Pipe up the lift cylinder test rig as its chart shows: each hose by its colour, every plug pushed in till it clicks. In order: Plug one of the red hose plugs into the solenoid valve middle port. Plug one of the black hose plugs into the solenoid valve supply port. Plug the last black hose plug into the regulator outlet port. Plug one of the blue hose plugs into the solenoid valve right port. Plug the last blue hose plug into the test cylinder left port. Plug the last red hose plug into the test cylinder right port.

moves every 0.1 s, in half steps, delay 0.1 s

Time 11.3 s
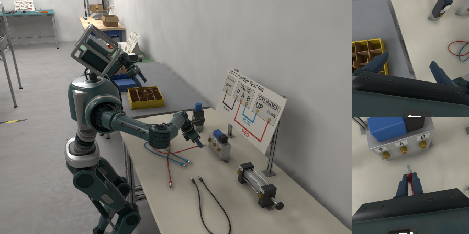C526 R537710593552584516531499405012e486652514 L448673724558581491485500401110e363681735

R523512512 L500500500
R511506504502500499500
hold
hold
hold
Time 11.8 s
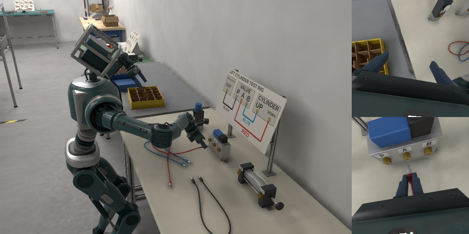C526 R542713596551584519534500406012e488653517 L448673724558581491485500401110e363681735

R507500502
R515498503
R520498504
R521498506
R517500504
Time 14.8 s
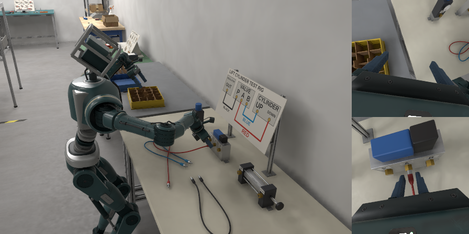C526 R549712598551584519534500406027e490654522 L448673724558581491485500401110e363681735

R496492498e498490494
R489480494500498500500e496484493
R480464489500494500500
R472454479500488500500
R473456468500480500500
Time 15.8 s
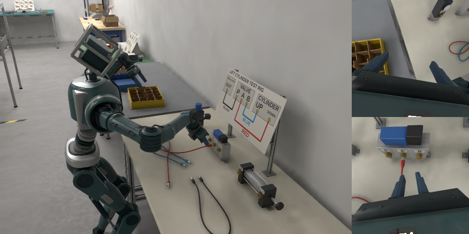C526 R540701584543584534562500422027e478649504 L448673724558581491485500401110e363681735

R488508437503460500500
R488508437500460500500
R488508437500460500500
R486508438500460500500
R485508436502460499500
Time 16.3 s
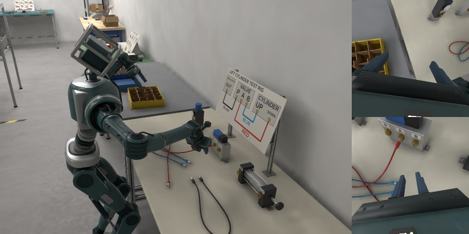C526 R537704567529583548586500449027e465651494 L448673724558581491485500401110e363681735

R486508435502460499500
R486508435500460500500
R485508436500460500500
R485508436501460502500
R486508435503460500500
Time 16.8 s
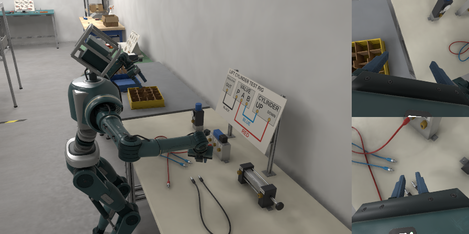C526 R534705552512582555598500479027e459651490 L448673724558581491485500401110e363681735

R486508435502460499500
R487508432500460500500
R486508435500462500500
R487508440501464502500
R489506454500472500500
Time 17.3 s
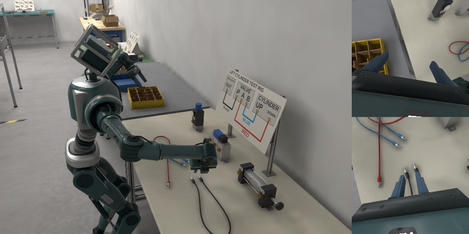C526 R529708532490582557598500518027e461652491 L448673724558581491485500401110e363681735

R494504471500482500500
R497502487500490500500
hold
hold
hold
R497512508
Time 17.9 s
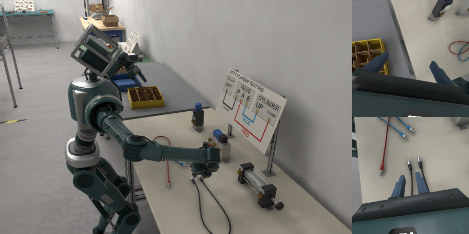C526 R528708527483581556595500530027e464652493 L448673724558581491485500401110e363681735

R493524519
R487538535498498501500
R485548544500496500500
R487554543500496500500e508500503
R489552533
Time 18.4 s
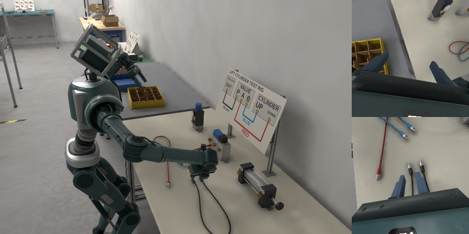C526 R526716533482582555595500531027e464654493 L448673724558581491485500401110e363681735

R494542521
R495538510500498500500
R498524504
R498514501
hold
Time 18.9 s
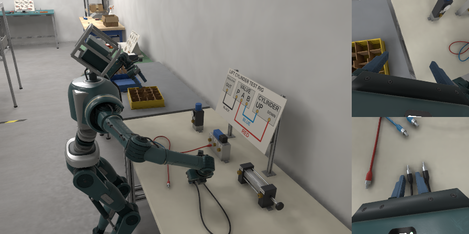C526 R524726538481582555595500533027e466655495 L448673724558581491485500401110e363681735

hold
R498510501498500501473
hold
hold
R497510500500500503500
hold
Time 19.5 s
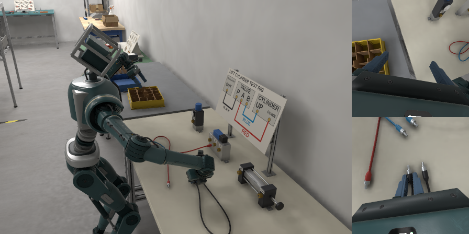C526 R525726539482582555595499532013e466655495 L448673724558581491485500401110e363681735

hold
R496508501
R496496501498500501500
R497480500498502501500
R501452502500510500500
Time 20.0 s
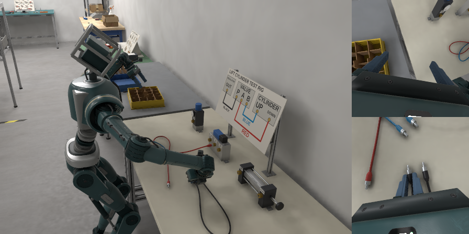C526 R524726539482582555595500532012e466655495 L448673724558581491485500401110e363681735

R500432503500520500500
R498426510500528500500
R494426518500534500500
R488434529500538500500
R480442538500540500500
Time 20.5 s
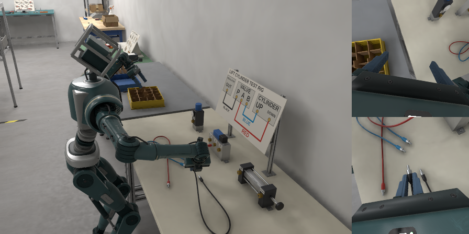C526 R523708542495582558600500509012e457652489 L448673724558581491485500401110e363681735

R476456549500538500500
R477468559500538500500
R484482567500538500500
R492492570501540502500
R500500574501540502500
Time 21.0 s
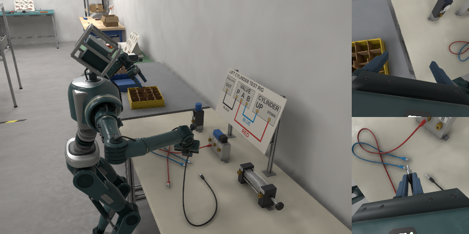C526 R518699556515582555597500474012e448650485 L448673724558581491485500401110e363681735

R506506574500538500500
R509508574500538500500
R513510573500540500500
R516512574500540500500
R517514572500540500500
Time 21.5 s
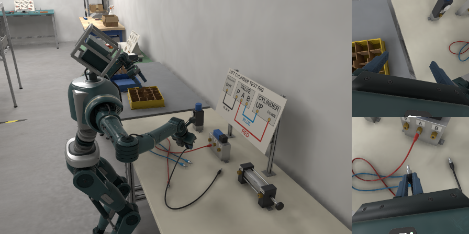C526 R521701576533582547582500442012e457651489 L448673724558581491485500401110e363681735

R518514569502540499500e575500547
R519514568502540499500
R519514568502540499500
R522518568500540500500
R528520563500538500500
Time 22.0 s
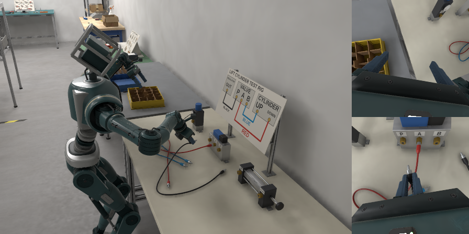C526 R525705595548582533556500417012e477652503 L448673724558581492485500401110e363681735

R532524559500536500500
R539526548500528500500
R541526536500518500500
R534522521
R522514510502502499500
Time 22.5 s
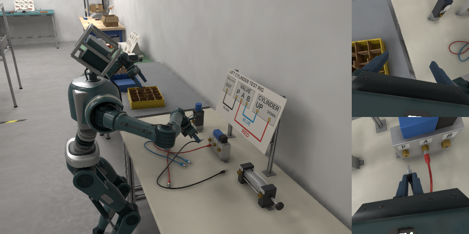C526 R535711608554582519534500406012e491657523 L448673724558581491485500401110e363681735

R511506504
hold
hold
R500500500
hold
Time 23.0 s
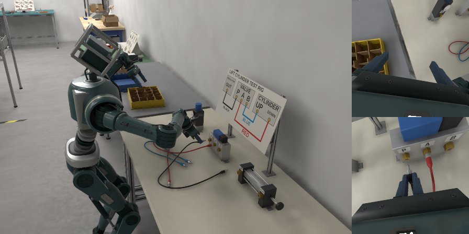C526 R537713609555581520534500406012e492658525 L448673724558581491485500401110e363681735

hold
hold
hold
R508500503
R517500507
R521500509
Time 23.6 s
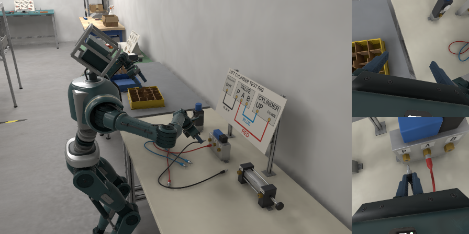C526 R538713609555581520534500406012e492658526 L448673724558581491485500401110e363681735

R521498509
R517498507e505492509
R511500504
R505498503
hold
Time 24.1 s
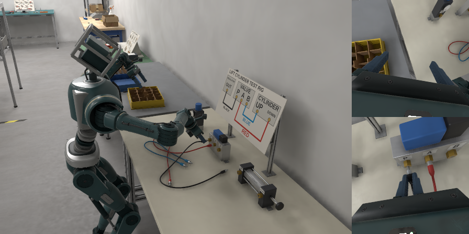C526 R542713610554582520534500406012e494657528 L448673724558581491485500401110e363681735

hold
hold
hold
hold
R504498502
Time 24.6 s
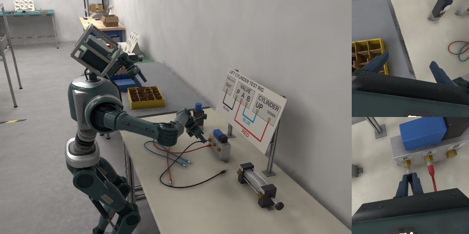C526 R542713610554582519534500406012e494657528 L448673724558581491485500401110e363681735

R511498504
R517498504
R521496506502500496500
R522494505502502493500
R528492505503502492500
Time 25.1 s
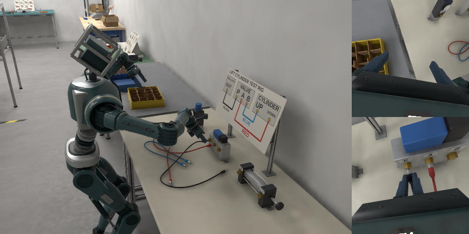C526 R544713611554582520534500406012e494657529 L448673724558581491485500401110e363681735

R532492507503502492500
R528492505503502492500
R524492503
R514494501502502493500
R506498500500500497500
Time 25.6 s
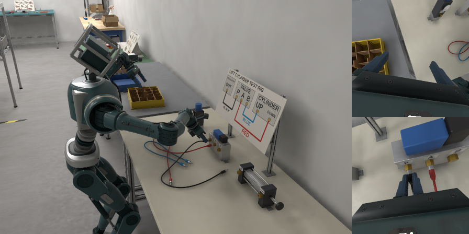C526 R545713611554582520534500406012e494658530 L448673724558581491485500401110e363681735

R499500498
R492500497500500500500
R492500497
hold
hold
R496500498
